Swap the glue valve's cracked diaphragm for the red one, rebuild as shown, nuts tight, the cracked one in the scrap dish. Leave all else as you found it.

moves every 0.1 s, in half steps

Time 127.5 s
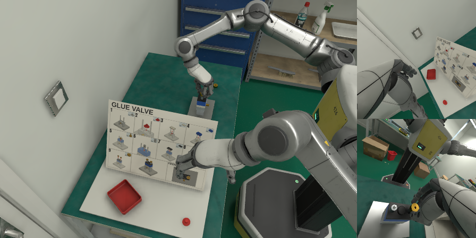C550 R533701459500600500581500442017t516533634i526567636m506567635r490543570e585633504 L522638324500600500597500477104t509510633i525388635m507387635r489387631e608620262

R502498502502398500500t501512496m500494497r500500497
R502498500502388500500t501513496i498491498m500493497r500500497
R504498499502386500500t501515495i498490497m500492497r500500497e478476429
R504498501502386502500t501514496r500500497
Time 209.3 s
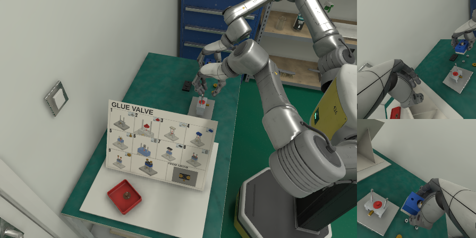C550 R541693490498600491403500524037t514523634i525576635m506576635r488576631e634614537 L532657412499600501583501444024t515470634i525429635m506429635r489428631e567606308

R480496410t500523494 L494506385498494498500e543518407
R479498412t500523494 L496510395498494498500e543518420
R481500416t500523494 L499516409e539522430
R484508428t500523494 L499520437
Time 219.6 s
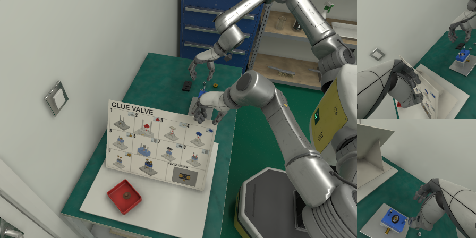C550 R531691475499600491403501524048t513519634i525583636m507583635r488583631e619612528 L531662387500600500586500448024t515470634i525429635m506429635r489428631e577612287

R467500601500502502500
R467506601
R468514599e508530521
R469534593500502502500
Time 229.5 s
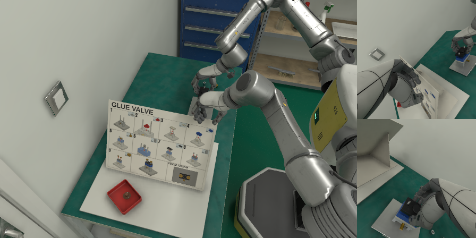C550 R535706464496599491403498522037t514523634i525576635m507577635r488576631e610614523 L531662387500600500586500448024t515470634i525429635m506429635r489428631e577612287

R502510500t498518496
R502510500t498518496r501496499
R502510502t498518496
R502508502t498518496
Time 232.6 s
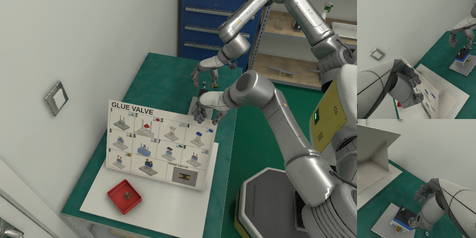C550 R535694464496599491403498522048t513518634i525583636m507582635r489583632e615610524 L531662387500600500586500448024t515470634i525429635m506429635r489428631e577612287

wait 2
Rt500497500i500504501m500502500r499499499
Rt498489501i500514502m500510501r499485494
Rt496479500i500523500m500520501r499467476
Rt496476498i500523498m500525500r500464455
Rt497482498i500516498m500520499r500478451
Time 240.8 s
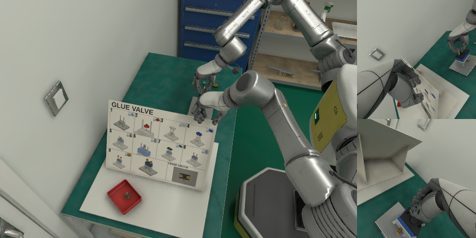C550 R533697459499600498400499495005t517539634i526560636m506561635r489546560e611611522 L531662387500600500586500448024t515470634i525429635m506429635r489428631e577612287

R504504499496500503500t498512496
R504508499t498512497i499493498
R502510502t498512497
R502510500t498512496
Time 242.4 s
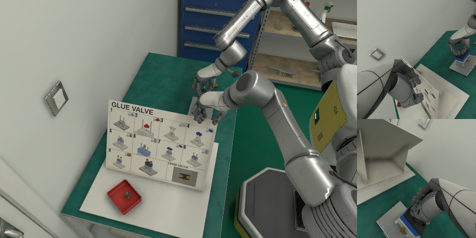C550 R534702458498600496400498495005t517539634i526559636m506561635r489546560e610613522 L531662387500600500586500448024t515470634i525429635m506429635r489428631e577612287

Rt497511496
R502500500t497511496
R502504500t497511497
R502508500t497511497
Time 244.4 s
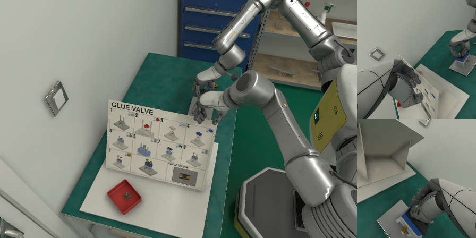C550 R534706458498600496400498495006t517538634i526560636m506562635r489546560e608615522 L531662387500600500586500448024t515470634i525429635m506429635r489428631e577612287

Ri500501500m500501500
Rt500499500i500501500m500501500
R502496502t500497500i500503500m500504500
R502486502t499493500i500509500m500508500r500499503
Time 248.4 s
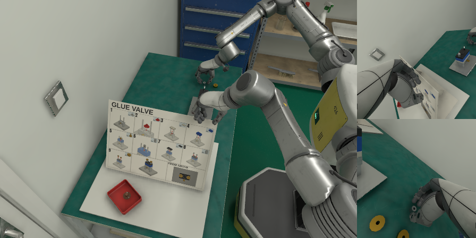C550 R542736516500600500403500525025t515530634i526572636m506571635r489543571e629632543 L531662387500600500586500448024t515470634i525429635m506429635r489428631e577612287

R502514498
hold
hold
hold
Rt501504500i500495500m500497500
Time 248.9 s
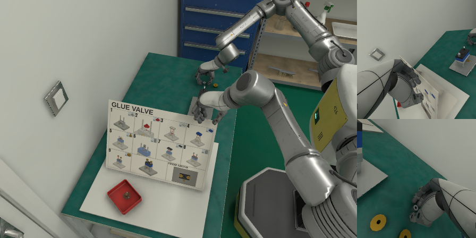C550 R542737516500600500403500525025t515530634i526572636m506571635r489543571e628633543 L531662387500600500586500448024t515470634i525429635m506429635r489428631e577612287

Rt501505500i500494500m500496500
Rt501505500i500493499m500496500
Rt501505500i500493499m500496500
Rt501504500i500494500m500496500
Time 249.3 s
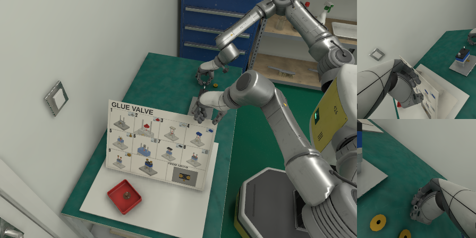C550 R542737516500600500403500525014t516535634i526564635m506567635r489543571e628633543 L531662387500600500586500448024t515470634i525429635m506429635r489428631e577612287

Rt501504500m500496500
Rt501504500i500495500m500496500
Rt500499500i500499500m500496500
Rm500495500
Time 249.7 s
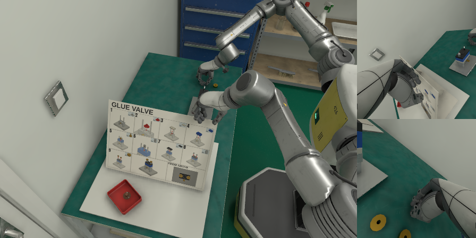C550 R542737516500600500403500525007t516538635i526560636m506562635r489543571e628633543 L531662387500600500586500448024t515470634i525429635m506429635r489428631e577612287

Rt500503499i499497499m501500500
R502488500t501510498i499495499m500500499r500500499
R502474500t502513497i499494499m500499499r500500497
R502446498t501510497i499495498m500497498
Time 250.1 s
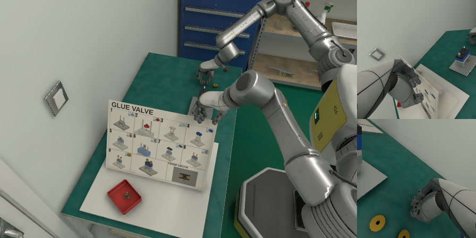C550 R542735516500600500403500525005t517539634i526560636m507562635r489543570e629632543 L531662387500600500586500448024t515470634i525429635m506429635r489428631e577612287

R502424498t501508497i498493497m500496498r500500497e524460496
R502404498t501508497r500500497
R501394494t501510497m500495498r500500497
R499388484500502500500t501512497i498493498r500500497
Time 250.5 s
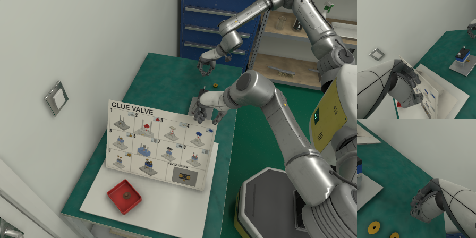C550 R542717516500600500403500525005t517539634i526559636m507561635r489543566e636624543 L531662387500600500586500448024t515470634i525429635m506429635r489428631e577612287

R499394470500506500500t501512496r500501497
R495408448500510498500t501512496r500501497
R491422426500514498500t501512496i498492497m499495498r500501497e466456467
R488446407502518500500t501511497e441452453
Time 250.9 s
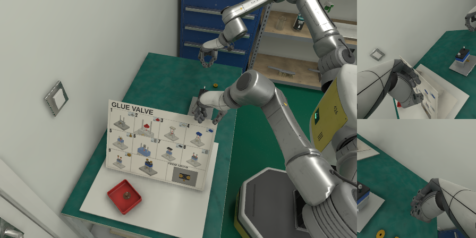C550 R541698506500600499405500531005t517540634i526560636m507562635r489544563e637616539 L531662387500600499586500448024t515470634i525429635m506429635r489428631e577612287

R486466395502520500500e425456444
R485486389500520500500t501511497r500501499e414464436
R485496391500520500500t501512496m500496498
R489504400500518500500t501512496r500502499
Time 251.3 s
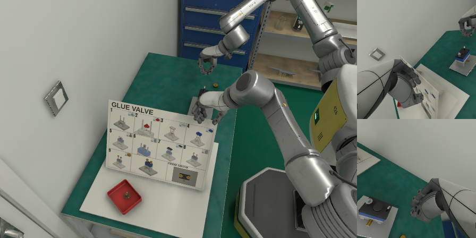C550 R538694485500600500410500545005t517539635i526559636m506561635r489545561e621608527 L531662387500600499586500448024t515470634i525429635m506429635r489428631e577612287

R491510414500514500500t501512496
R496514442500510500500t501512496
R499516470t501512496
R500510490500502500500t501512496
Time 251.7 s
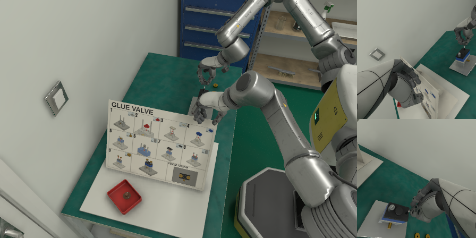C550 R537697472500600500414500551005t517539634i526559636m506561635r489547560e610606518 L531662386500600500586500448024t515470634i525429635m506429635r489428631e577612287

Rt501511496
Rt501511496
Rt501511496
Rt500512497
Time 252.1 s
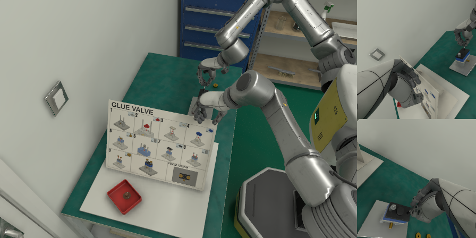C550 R536697471500600500414500552005t517539634i526559636m506561635r489547560e610607517 L531662387500600500586500448024t515470634i525429635m506429635r489428631e577612287

Rt500512497
R502498502t500512496
Rt500512496
Rt500512496
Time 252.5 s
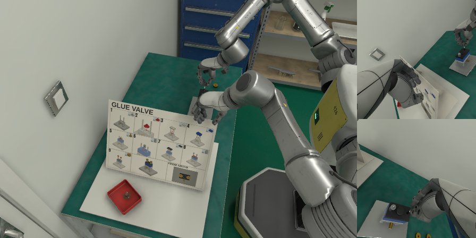C550 R536697472500600500414500552005t517539634i526559636m506561635r489547560e610607517 L531662387500600500586500448024t515470634i525429635m506429635r489428631e577612287

R504500501t500511496
Rt500511496
R502498502t500511496
Rt500512497
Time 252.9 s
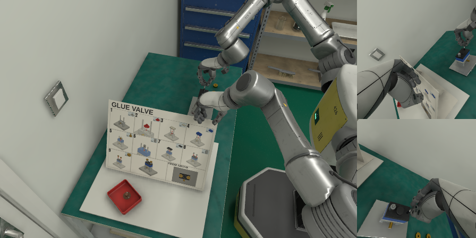C550 R537697472500600500414500552005t517539634i526559636m506561635r489547560e610607517 L531662387500600500586500448024t515470634i525429635m506429635r489428631e577612287

R504498499497500505500t500512497
R506498497495500507500t500512497
R506498499495500507500t500512496
R504502499497500505500t500512496
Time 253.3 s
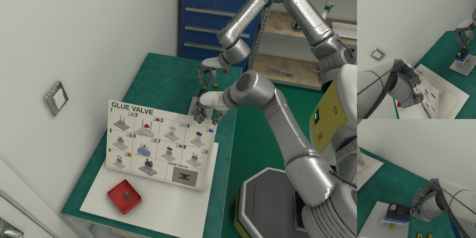C550 R537697471496600498414498552005t517539635i526559636m506561635r489547560e611607519 L531662387500600500586500448024t515470634i525429635m506429635r489428631e577612287

R502506500t500512496
R502510500t500511496
R502510500t500511496
R502512500t500511496
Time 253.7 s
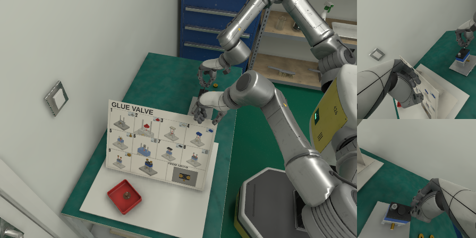C550 R537699471495600497414498552005t517539634i526559636m506561635r489547560e610608519 L531662387500600500586500448024t515470634i525429635m506429635r489428631e577612287

R502510500t500511497
R504510501t500511497
R502506502t500511497
R502504500t500512496m500497499
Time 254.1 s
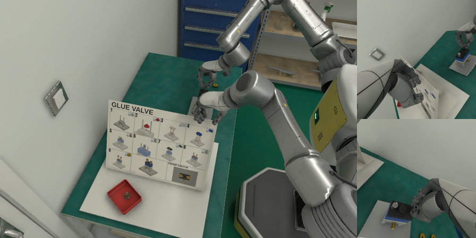C550 R537701471495600497414498552005t517539634i526559636m506561635r489547560e610609519 L531662387500600500586500448024t515470634i525429635m506429635r489428631e577612287

Rt500512496
Rt500512496
Rt499511496m500496498
R504500499t499511497
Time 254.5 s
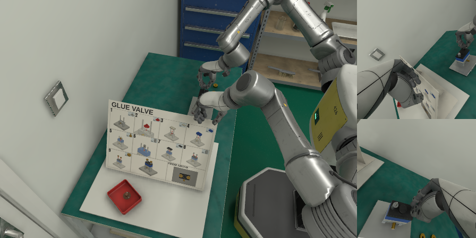C550 R537702471495600497414498552005t517539634i526559636m506561635r489547560e609609519 L531662387500600500586500448024t515470634i525429635m506429635r489428631e577612287

Rt499511497
R502500502t499511497
Rt499511496
Rt499511496
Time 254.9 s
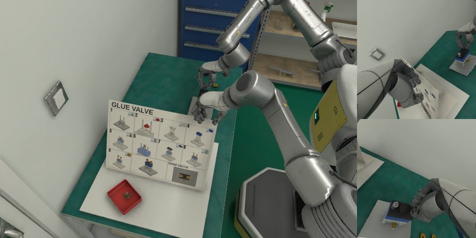C550 R537702471495600497414498552005t517539635i526559636m507561635r489547560e609609519 L531662387500600500586500448024t515470634i525429635m506429635r489428631e577612287

Rt499511496
R502502500t499511497e495498493
R502506500t499511497
R502510500t499511497
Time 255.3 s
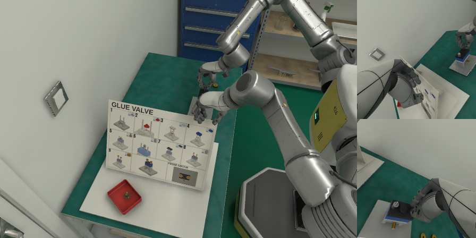C550 R537703471495600497414498552005t517539634i526559636m507561635r489547560e609609518 L531662387500600500586500448024t515470634i525429635m506429635r489428631e577612287

R502510500t499511496
R502510500t499511496
R502510502t499511496
R502508502t499511497
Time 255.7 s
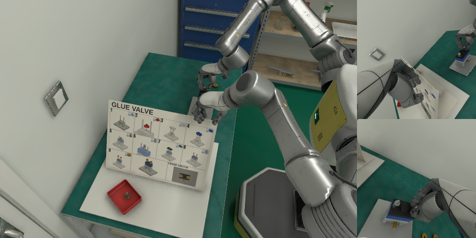C550 R537705471495600497414498552005t517539634i526559636m507561635r489547560e608610518 L531662387500600500586500448024t515470634i525429635m506429635r489428631e577612287

R504504499t499511497m500497499
R504502499t499511497
Rt499511497
Rt499511497
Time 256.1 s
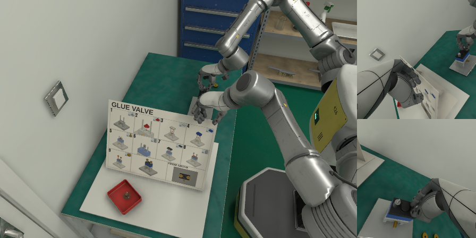C550 R537706471495600497414498552005t517539635i526559636m507561635r489547560e607610518 L531662387500600500586500448024t515470634i525429635m506429635r489428631e577612287

Rt499511496
Rt499511496
Rt499511496
Rt499511497
Rt499506498i499496498m500498499
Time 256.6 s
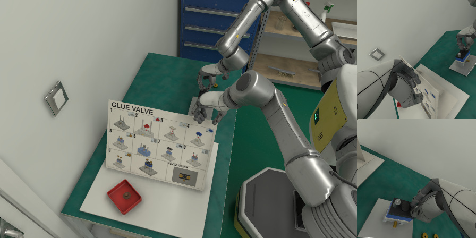C550 R537706471495600497414498552005t517539634i526559636m507561635r489547560e607610518 L531662387500600500586500448024t515470634i525429635m506429635r489428631e577612287

Rt500500501i500500501m500499500
Rt500499500i500501500m500501500
hold
Rt500499499i500501499m500502500
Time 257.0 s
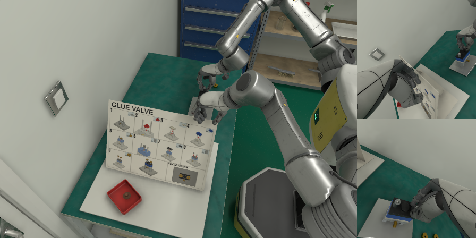C550 R537706471495600497414498552008t516537635i526561636m507563635r489547560e607611518 L531662387500600500586500448024t515470634i525429635m506429635r489428631e577612287

Rm500502500
R502492500t499495500i499505500m500506500
R502480500t499493500i499511499m500508500r500498505
R502462502t498490500i500512499m500510500r500497507
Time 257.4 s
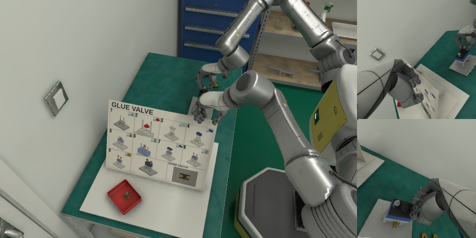C550 R537704471496600497414498552021t515532634i525568635m507570635r489545563e608610518 L531662387500600500586500448024t515470634i525429635m506429635r489428631e577612287

R502444502t499492500i500511500m500509500r500497507
R510438510500494500500i500506500m500505500r500499506
R521442525502486500500i500502500
R532460547502478500500r500500503
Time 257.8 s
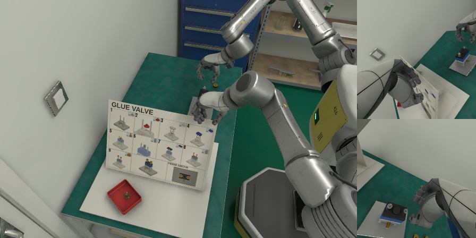C550 R539692475496600498411497546034t514526634i525576635m507576635r489543570e616606522 L531662386500600500586500448024t515470634i525429635m506429635r489428631e578612287

R546482565504468497500e586510562
R552508578503464495500e593526569
R554530580501462496500e593540569
R549554573501466496500
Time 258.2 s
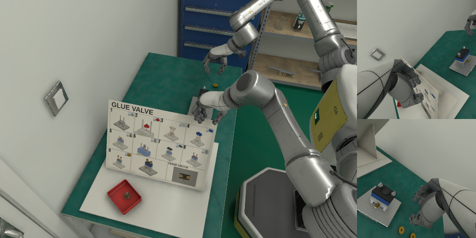C550 R549695490498600499402499522034t514525634i525576635m507576635r489543571e635610536 L531662387500600500586500448024t515470634i525429635m506429635r489428631e578612287

R540578558502472498500
R529598538502480498500
R518610519500488498500
R507606507e456538502
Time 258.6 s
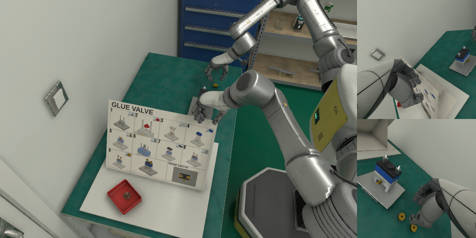C550 R554716498500600500400500509034t514525634i525576635m507576635r489543571e639620542 L531662387500600500586500448024t515470634i525429635m506429635r489428631e577612287

R504598501e449536497
R502578498
R502554498
R502528500
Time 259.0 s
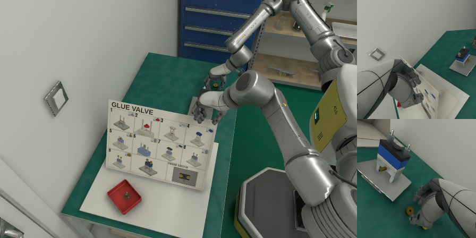C550 R554731498500600499400500509034t514525634i525576635m507576635r489543571e632627542 L531662387500600500586500448024t515470634i525429635m506429635r489428631e577612287

R504510499
hold
hold
hold
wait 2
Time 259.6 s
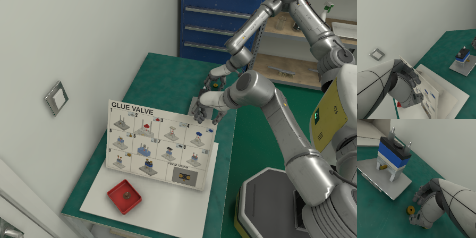C550 R554731498500600499400500510034t514525634i525576635m507576635r489543571e631628542 L531662387500600500586500448024t515470634i525429635m506429635r489428631e577612287

R500498498
hold
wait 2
R502504498
R502510498502500500500
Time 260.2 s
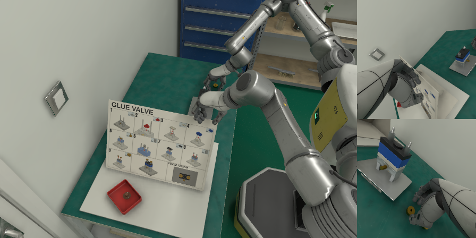C550 R554732497500600499400500510034t514525634i525576635m507576635r489543571e631628542 L531662387500600500586500448024t515470634i525429635m506429635r489428631e577612287

R502520498
R502524498
R502522500500500502500
R502514500
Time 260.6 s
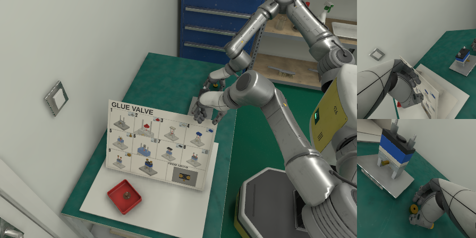C550 R554736497500600500400500509034t514525634i525576635m507576635r489543571e628631542 L531662387500600500586500448024t515470634i525429635m506429635r489428631e577612287

hold
hold
hold
Rt501504500i500497500m500497500
Rt501506500i500496500m500495500
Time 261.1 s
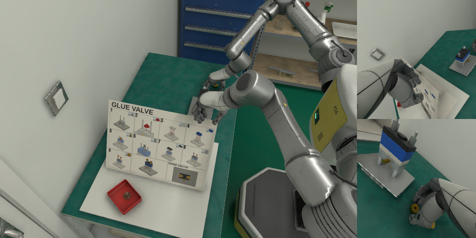C550 R554737497500600500400500509033t514526634i525575635m507576635r489543571e628632542 L531662387500600500586500448024t515470634i525429635m506429635r489428631e577612287

Ri500496500
Rt501505500i500496500m500495500
Rt501504500i500496500m500495500
Rt501504500i500496500m500495500
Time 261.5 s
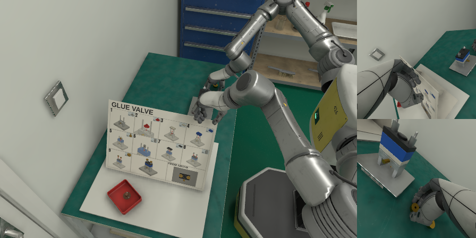C550 R554737497500600500400500509021t515532634i526570635m507569635r489543571e628632542 L531662387500600500586500448024t515470634i525429635m506429635r489428631e577612287

Rt500500499i500496500m500495500
Rt500503499i500499500m500499499
Rt501510497i499497499m500497498r500500498
Rt502518495i499495498m500495497r500500497
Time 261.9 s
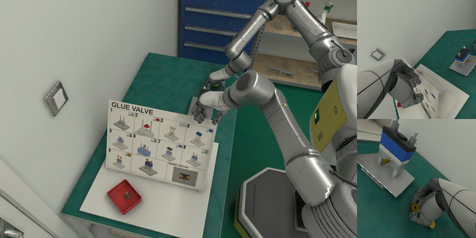C550 R554737497500600500400500509019t516533634i526568635m507568635r489543571e628632542 L531662387500600500586500448024t515470634i525429635m506429635r489428631e577612287

R502488498t502518495i499493498m500493497r500500497
R502472498t501516495i499492497m500492497r500500497
R502446500t501515495r500500497
R504424499t501515495r500500497
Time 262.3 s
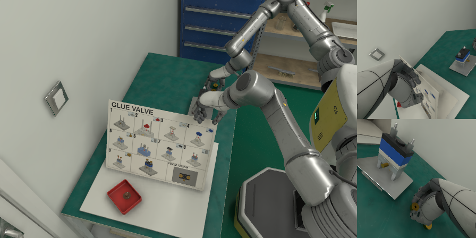C550 R554732497499600500400499509017t516535634i526569635m507568635r489543567e630629543 L531662387500600500586500448024t515470634i525429635m506429635r489428631e577612287

R502404500t501515496r500500497e535446492
R501394496t501515496r500501497e539448491
R494390487500496498500t501515495r500501497e533456492
R488394476500492498500t501515495r500501497e521464490
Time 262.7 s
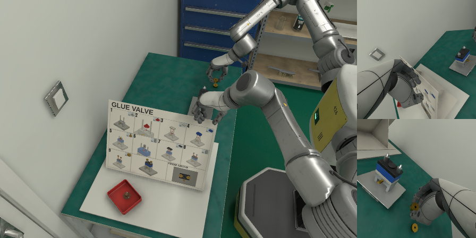C550 R554712496499600501400499509017t516535634i526568635m507567635r489544563e639619542 L531662387500600500586500448024t515470634i525429635m506429635r489428631e577612287

R476406455500488500500t501515495r500501498e493466481
R467422437500482500500t501515495e469470475
R456446420500478500500t501515495r500502499e444476467
R452466409500474500500t501515495e428484462
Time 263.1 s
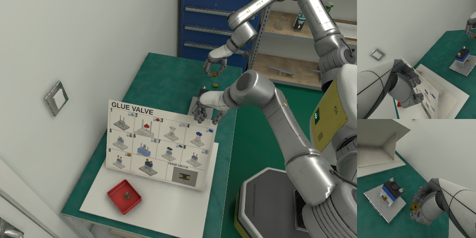C550 R547695485500600501400500497017t516535634i526568635m507567635r489545561e635612537 L531662387500600499586500448024t515470634i525429635m506429635r489428631e577612287

R451486403500472500500t501515495e420492457
R451496405498472500500t501515495e417500455
R455504414498476500500t501515495
R461510428498480502500t501515495
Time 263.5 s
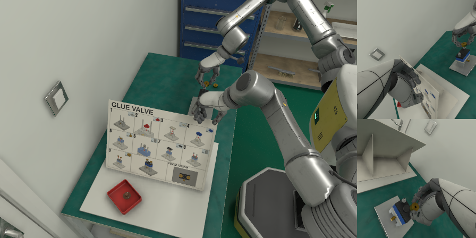C550 R537694465500600501402501478017t516535634i526568635m507567635r489547560e619611528 L531662387500600499586500448024t515470634i525429635m506429635r489428631e577612287

R476516453498486502500t501515495
R490518475t501515495
R499512492t501515495
Rt501515495
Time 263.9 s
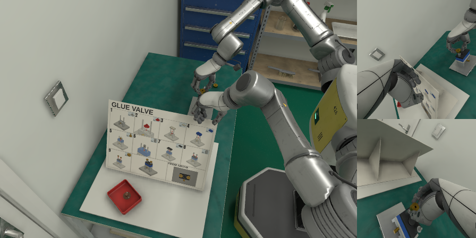C550 R533697459500600500404500472017t516535634i526568635m507567635r489547560e612613524 L531662387500600500586500448024t515470634i525429635m506429635r489428631e577612287

Rt501515496
Rt501515496
R502498502500498500500t501515496
Rt501515495
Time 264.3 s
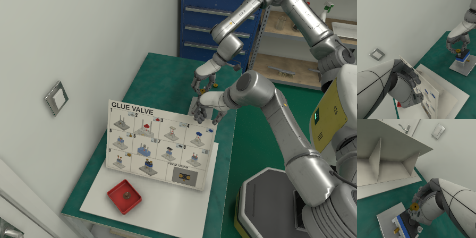C550 R533697459500600500404500471017t516535634i526568635m507567635r489547560e612613524 L531662387500600500586500448024t515470634i525429635m506429635r489428631e577612287

Rt501515495
R504498501t501515495
R506500501t501515495
R504506501t501515495
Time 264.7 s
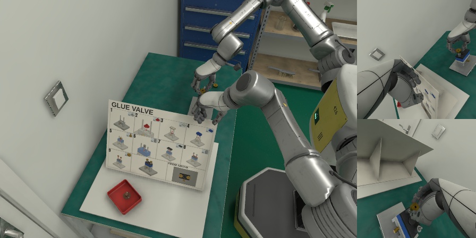C550 R534698459500600500404500471017t516535634i526568635m507567635r489547560e613613525 L531662387500600500586500448024t515470634i525429635m506429635r489428631e577612287

R502510500t501515495
R502510500t501515495
R504508499t501515495
R504508499t501515495
